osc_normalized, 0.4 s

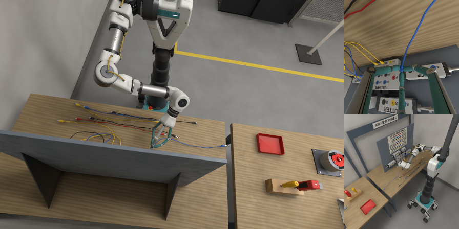R 601 27 951, 65 -33 -68, 69 64 35, 12, tips 0 -12 200, 7 8 197, -13 7 199. Base. Camera 911 23 1964, -45 7 -89, -10 99 13

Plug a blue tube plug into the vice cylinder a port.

[0.089, 0.208, -0.040, 0.024, 0.002, 0.405, 1.00, 0.000, 0.000, 0.000, 0.000, 0.000, 0.000, 0.000, 0.000, 0.000, 0.000, 0.000, 0.000]
